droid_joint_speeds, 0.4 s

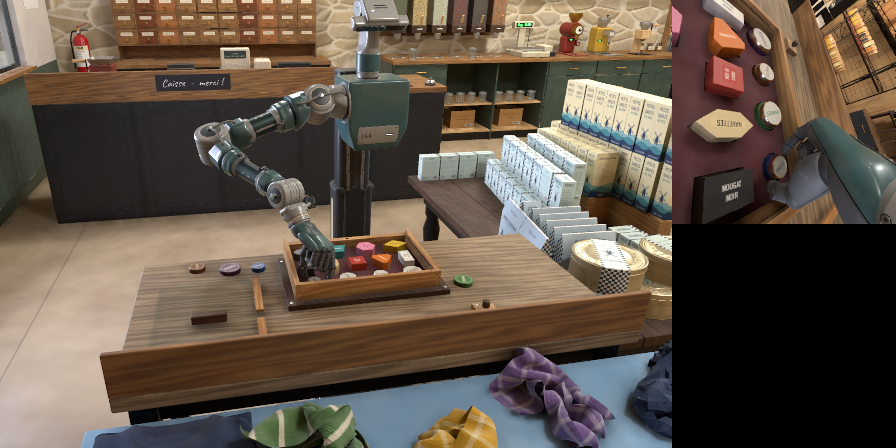R joints 37 74 -54 108 66 -40 -16, 516 -295 45, 20 -19 -96, 70 71 0, 27, tips 15 18 124, 16 75 125, 7 44 64, -10 42 57, -22 41 52. Torso joints 743. Base. Camera 1646 -576 699, -88 26 -40, 28 96 1

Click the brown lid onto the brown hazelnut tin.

[0.10, 0.37, 0.15, 0.16, 0.53, -0.15, -0.18, 0.62, 0.000, -0.010, 0.000, 0.000, 0.014, 0.000, -0.003, -0.001, 0.017, 0.000, -0.006, 0.015, 0.002, -0.002, 0.012, 0.000, 0.000, 0.000, 0.000]
